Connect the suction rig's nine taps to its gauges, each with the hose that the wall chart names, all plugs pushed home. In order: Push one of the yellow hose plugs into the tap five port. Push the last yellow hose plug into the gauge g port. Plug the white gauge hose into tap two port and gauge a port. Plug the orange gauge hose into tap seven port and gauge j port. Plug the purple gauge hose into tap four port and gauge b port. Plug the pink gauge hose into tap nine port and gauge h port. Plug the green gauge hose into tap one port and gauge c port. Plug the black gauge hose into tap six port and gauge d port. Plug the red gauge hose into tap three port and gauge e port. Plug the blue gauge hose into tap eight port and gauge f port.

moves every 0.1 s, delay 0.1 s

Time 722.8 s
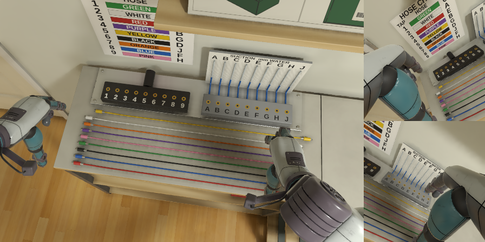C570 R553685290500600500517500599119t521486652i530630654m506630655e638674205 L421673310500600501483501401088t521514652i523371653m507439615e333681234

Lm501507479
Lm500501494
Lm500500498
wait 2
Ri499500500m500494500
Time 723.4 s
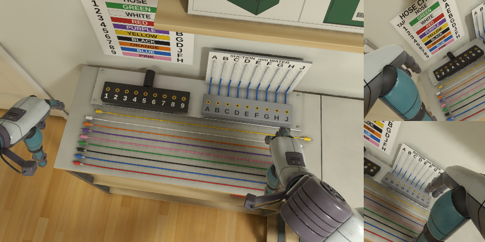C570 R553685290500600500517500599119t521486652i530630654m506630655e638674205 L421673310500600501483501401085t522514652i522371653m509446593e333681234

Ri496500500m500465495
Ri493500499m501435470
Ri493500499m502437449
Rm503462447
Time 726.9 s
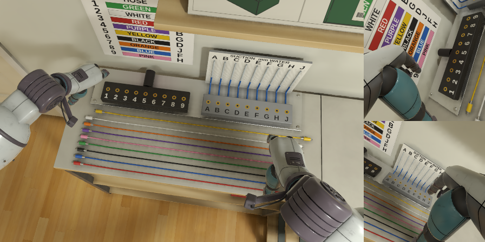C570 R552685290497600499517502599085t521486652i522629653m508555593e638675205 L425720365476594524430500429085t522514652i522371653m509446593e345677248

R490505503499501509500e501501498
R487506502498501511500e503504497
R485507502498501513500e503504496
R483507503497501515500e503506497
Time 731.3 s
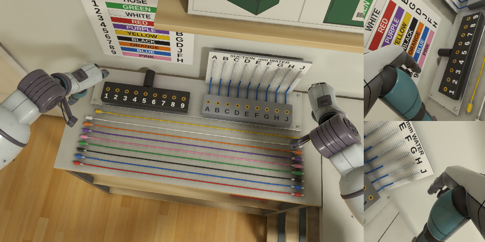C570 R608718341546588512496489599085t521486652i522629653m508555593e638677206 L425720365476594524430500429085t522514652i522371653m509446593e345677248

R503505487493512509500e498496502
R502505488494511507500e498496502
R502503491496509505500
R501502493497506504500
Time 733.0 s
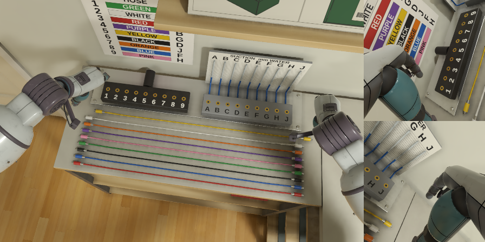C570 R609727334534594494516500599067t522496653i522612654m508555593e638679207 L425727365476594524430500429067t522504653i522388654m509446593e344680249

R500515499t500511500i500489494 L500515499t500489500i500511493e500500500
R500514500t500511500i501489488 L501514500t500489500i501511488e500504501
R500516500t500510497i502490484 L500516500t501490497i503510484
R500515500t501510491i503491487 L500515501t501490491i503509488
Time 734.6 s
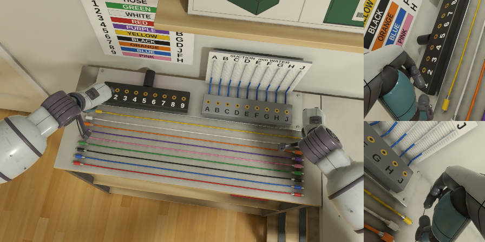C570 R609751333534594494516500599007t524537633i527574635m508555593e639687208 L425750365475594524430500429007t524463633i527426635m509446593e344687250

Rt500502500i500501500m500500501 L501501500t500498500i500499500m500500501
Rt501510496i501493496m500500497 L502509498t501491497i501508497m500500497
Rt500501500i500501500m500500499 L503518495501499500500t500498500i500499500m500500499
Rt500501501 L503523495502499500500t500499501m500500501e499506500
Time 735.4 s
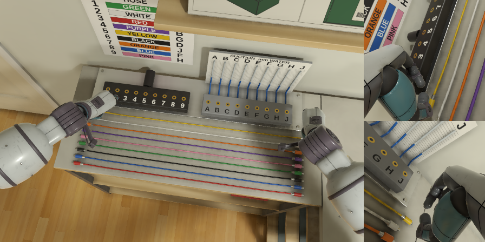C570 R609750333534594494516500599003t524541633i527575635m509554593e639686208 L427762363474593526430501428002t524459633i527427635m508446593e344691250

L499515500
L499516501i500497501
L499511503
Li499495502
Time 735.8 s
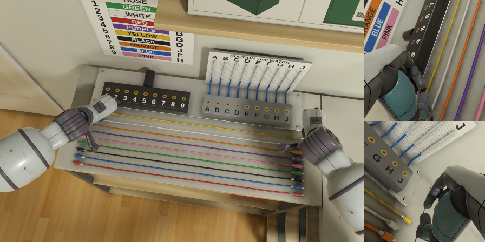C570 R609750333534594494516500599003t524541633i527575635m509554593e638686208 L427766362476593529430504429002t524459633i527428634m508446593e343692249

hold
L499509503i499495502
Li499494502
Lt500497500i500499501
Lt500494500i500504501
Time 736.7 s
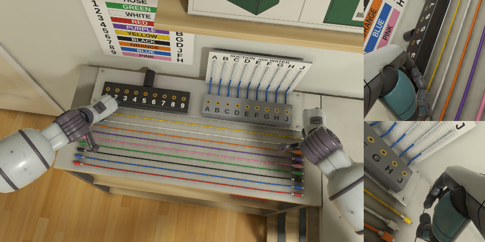C570 R609750333534594494516500599003t524541633i527575635m509554593e639686208 L428766362476593529430504429000t524452634i528433636m509447592e343692249

Lt500501499i500501499
Lt501495497i501506497m500499500
Lt500498498i500503498m500500496
Lt501490495i502509495
Lt501494497i501506497m500500496
L497508501t500498500i500502500m500500496
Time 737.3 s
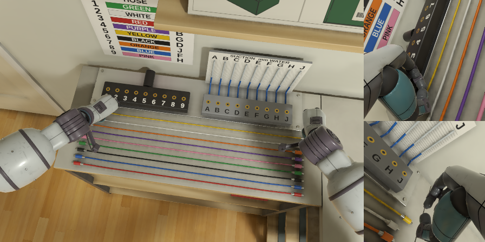C570 R609750333534594494516500599003t524541633i527575635m509554593e639686208 L428766362476593529430504429000t524450632i529435635m509447589e344692250

L497503499t500499500i500501500m500500496
L497496498t500500499i500501499m500500497
L498490499t500499499m500499498
L501486500i500501499m500499500
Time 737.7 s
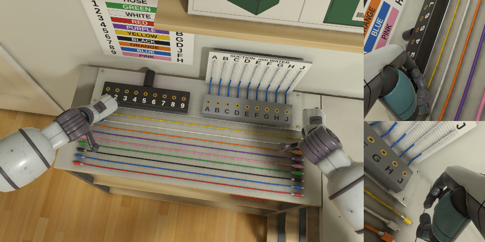C570 R609750334534594494516500599003t524541633i527575635m509554593e639686208 L427765362475593527430502428000t524451633i528435635m509446584e343691249

L502485500
L501485500
L501491500m500500501
hold
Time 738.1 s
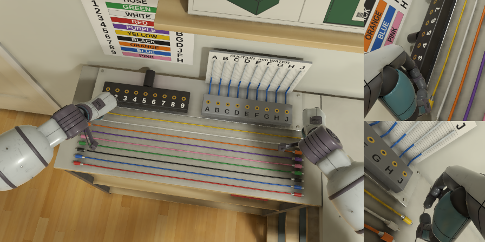C570 R609750333534594494516500599003t524541633i527575635m509554593e639686208 L428759362475593527430502428000t524451633i528435635m509445584e343690249

hold
hold
L499493501499500500500
L498486502t500501500i500498500m500500502e500492499
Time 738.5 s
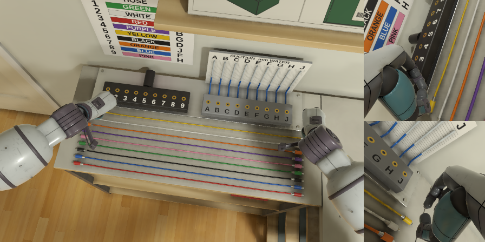C570 R609750333534594494516500599003t524541633i527575635m509554593e639686208 L428758362474593526430501428000t524451633i528435635m509446585e343689249

L496485505498500499500t500505500i499493500m500500505
L494490508498500499500t500508500i499490500m500500507
L496496506
Li499496500
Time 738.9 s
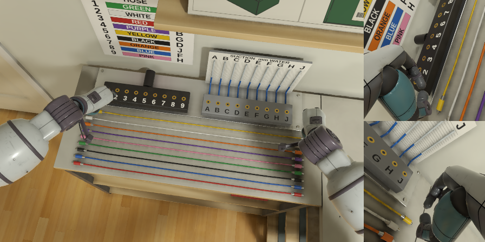C570 R609750333534594494516500599003t524541633i527575635m509554593e638685208 L426753364475594524430500428002t524458633i527425635m509446592e344687250

L500500500
Lt500500501
L500502499
L502511497t500499500
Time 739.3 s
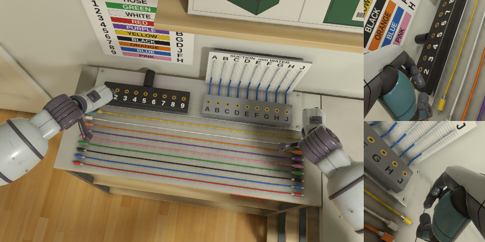C570 R609750333534594494516500599003t524541633i527575635m509554593e638685208 L426753364475594524430500428004t524459633i526425635m509446592e344687250

L503521496501501501500
L503524497502502501500
L502523497502502501500e500506501
L501519498
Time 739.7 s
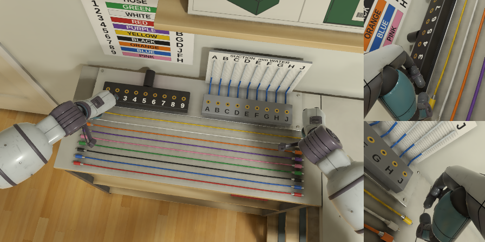C570 R609750333534594494516500599003t524541633i527575635m509554593e639686208 L427763363475593527429501430002t524459633i527426635m509446592e344691250

L500516500i500499501
L499513502
L499512502
L499510503i499497501
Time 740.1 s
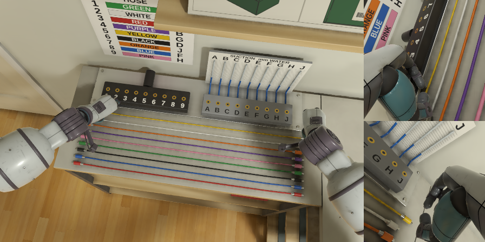C570 R609750333534594494516500599003t524541633i527575635m509554593e639686208 L427766362476593529428503431002t524458633i527427635m509446592e343692249

Li499496501m499500501
hold
hold
Lt500497500i500502501
Lt500495500i500504500
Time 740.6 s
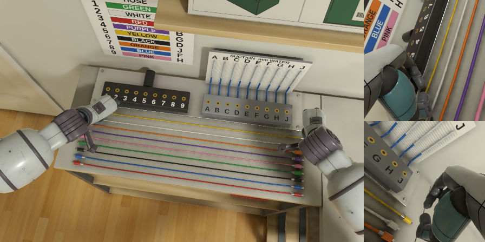C570 R609750333534594494516500599003t524541633i527575635m509554593e639686208 L427766362477593530428504431001t524458633i527427635m509446593e343693249

hold
Lt500496500i501505500
Lt500497500i500505500m500499501
Lt500497500
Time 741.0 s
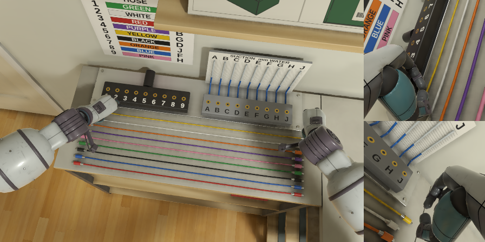C570 R609750333534594494516500599003t524541633i527575635m509554593e639686208 L427766362476593530428504430000t524453633i527432635m508447592e343693249

Lt500496500i500502500
Lt500501500
Lt501495497i501506497m500499499
Lt501499499i501504499m500500496
hold
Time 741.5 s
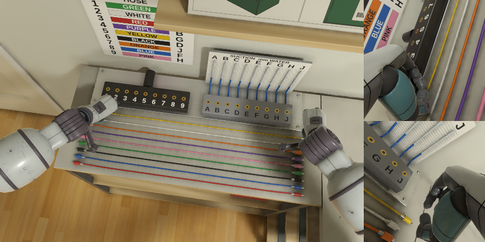C570 R609750333534594494516500599003t524541633i527575635m509554593e639686208 L428766362476593530428504430000t524451633i528435635m509447590e343693249

L497506500i500502499m500500496
L497499498t500498499
L497493498m500499498
L499488500m500499498
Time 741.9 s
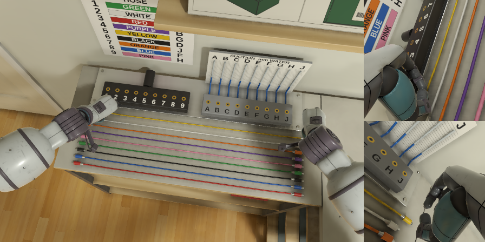C570 R609750334534594494516500599003t524541633i527575635m509554593e639686208 L427765362475593528429502430000t524452633i528435635m509446587e343692249

L502485500i500501499
L502484500e501491500
L501488500
L501494500t500499499
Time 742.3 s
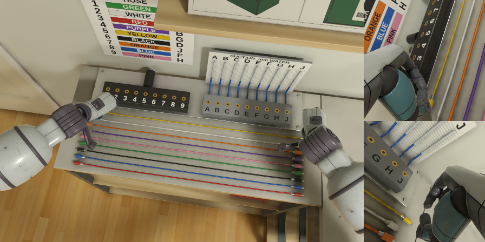C570 R609750333534594494516500599003t524541633i527575635m509554593e639685208 L427759362475593527429501430000t524451633i528435635m509446585e343689249

hold
hold
hold
L499492501t500499500i500500499m500500501
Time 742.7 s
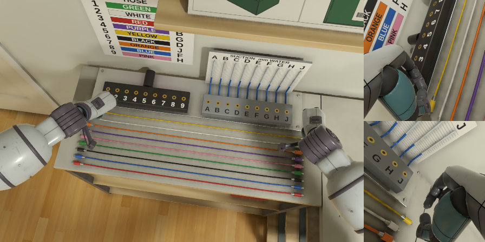C570 R609750333534594494516500599003t524541633i527575635m509554593e639686208 L428759362475593527429501430000t524452633i528435635m509446585e343689249

L498485503499500499500t500503500i499496500m500500503
L496486507498500499500t500506500i499491500m500498504
L494492509498500499500t500507500i499490500m500498505
L496497506m500500503
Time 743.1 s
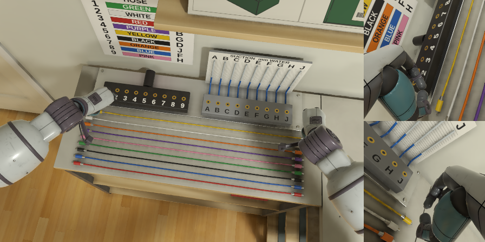C570 R609750333534594494516500599003t524541633i527575635m509554593e639686208 L426753364476594525429500430001t524457633i527427635m509444589e344688250

Lm500501504
R500500500 Li500500501
Li500501500
L501502500
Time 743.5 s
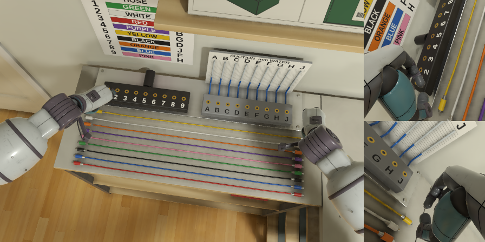C570 R609750333534594494516500599003t524541633i527575635m509554593e639686208 L426753364476594525429500430004t524459633i527424636m509445593e344688250

L502511498
L504520495502500501500e499503499
L503524495
L502522497502500501500
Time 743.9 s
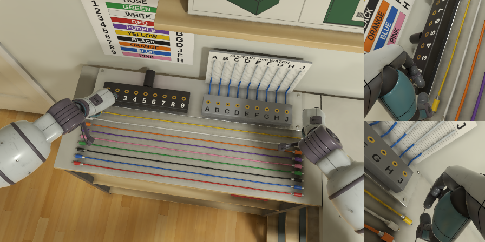C570 R609750334534594494516500599003t524541633i527575635m509554593e638685208 L427760363475593527429501430004t524459633i527425635m509445593e344689250

L501521498
L501516500t500499501
L500514501
L499513502i499496502
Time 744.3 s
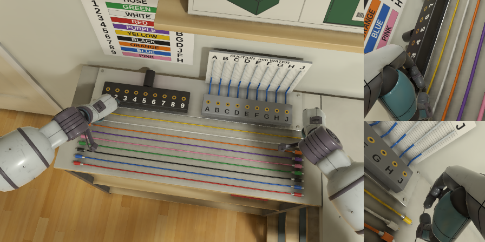C570 R609750333534594494516500599003t524541633i527575635m509554593e638685208 L427766362476593529428503430002t524459633i527428634m509445593e343692249

hold
Li499495502m499501500
hold
Li499495502
Lt500497499i499499501
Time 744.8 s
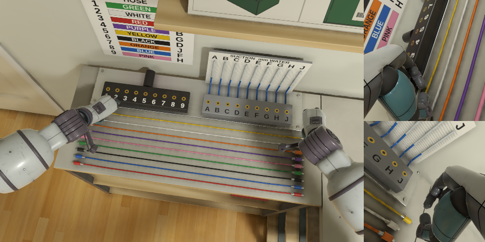C570 R609750333534594494516500599003t524541633i527575635m509554593e638685208 L427766362477592530428505431001t524458634i527427635m509446593e343693249

Lt500494500i500504501
hold
Lt500496500i500505500m500499500
Lt500496500i500505500
Lt500496500
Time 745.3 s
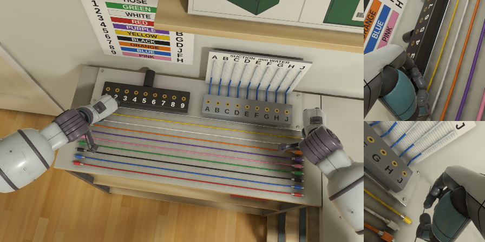C570 R609750333534594494516500599003t524541633i527575635m509554593e638685208 L428766362476592530428504430000t524453634i527432636m509447592e343693249

Lt500500499i500501499
Lt501494497i501507496m500499500
Lt501498498i501504498m500500496
hold
Lm500500496
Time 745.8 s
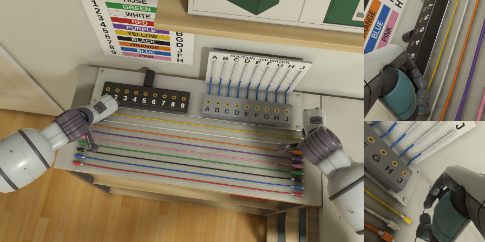C570 R609750333534594494516500599003t524541633i527575635m509554593e638685208 L428766362476592530428504430000t524451633i528435635m509446590e343693250

L497508501m500500497
L496503499m500499497
L497496498t500498499i500502499
L499490500i500501499
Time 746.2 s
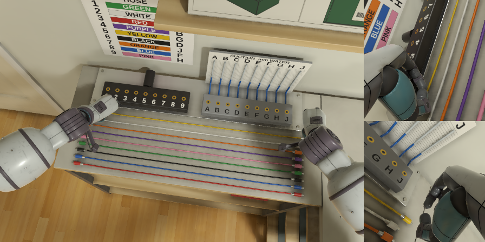C570 R609750333534594494516500599003t524541633i527575635m509554593e638685208 L427766362475593529429503430000t524451633i528435636m509446586e343692249

L501486500
L502484500
L501485500t500499499
L500491500
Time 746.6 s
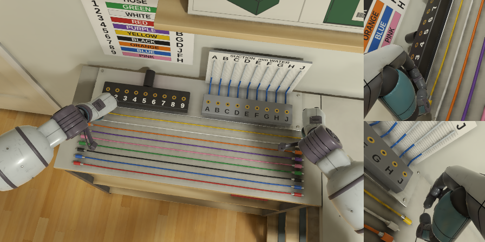C570 R609750333534594494516500599003t524541633i527575635m509554593e638685208 L428760362475593528429501430000t524451633i528434635m509445585e343690249

hold
hold
L500493501499500500500
L499486503498500499500t500501500i500498500m500500502e501491500
